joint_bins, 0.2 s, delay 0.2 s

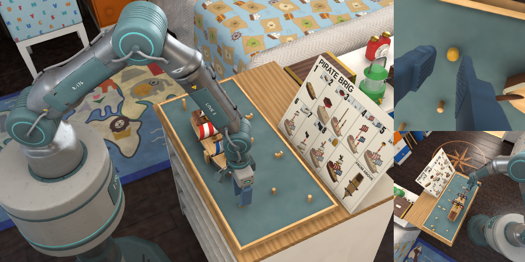R joints 12 48 107 -1 25 -22, 544 -113 74, 0 -1 -100, -19 98 -1, 30. Torso joints 279. Base. Camera 425 -875 1152, 2 70 -72, 99 -13 -10

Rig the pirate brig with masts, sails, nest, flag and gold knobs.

128 128 128 128 128 128 84 128 128 128 128
